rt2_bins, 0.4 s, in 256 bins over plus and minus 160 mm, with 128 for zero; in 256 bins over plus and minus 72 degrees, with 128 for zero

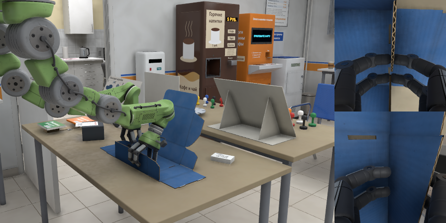R 465 -125 12, -54 -1 -84, -84 -5 54, 10, tips 19 -6 125, 18 20 131, -18 19 131, -18 -8 125. L 548 52 30, 1 0 -100, 0 100 0, 0, tips 19 9 129, 18 -6 129, -18 -7 130, -18 8 130. Base. Camera -209 -1155 510, 61 76 -22, 78 -62 0

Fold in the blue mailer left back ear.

0 128 128 128 128 128 128 225 128 128 128 128 128 128 128 128 128 128 128 128 125 115 110 128 128 128 255 128 128 128 128 128 128 128 127 128 128 128 128 128 128 128
